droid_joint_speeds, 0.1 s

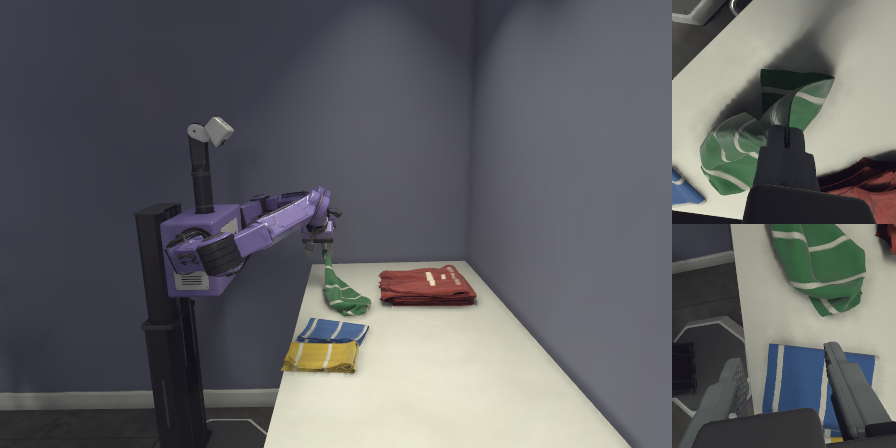R joints 110 57 88 113 -30 -84 -11, 444 -95 1071, -1 57 -82, 100 1 0, 59. L joints 100 84 90 118 -43 -107 -159, 434 323 977, 7 -21 -98, 75 65 -8, 2. Torso joints 702. Base. Camera 559 -1463 1456, -4 98 -21, 100 4 -3

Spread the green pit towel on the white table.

[0.00, 0.00, 0.00, 0.00, 0.00, 0.00, 0.00, 0.38, -0.09, 0.40, -0.15, -0.03, -0.17, 0.27, 0.12, 0.98, 0.000, 0.000, 0.000, 0.00]
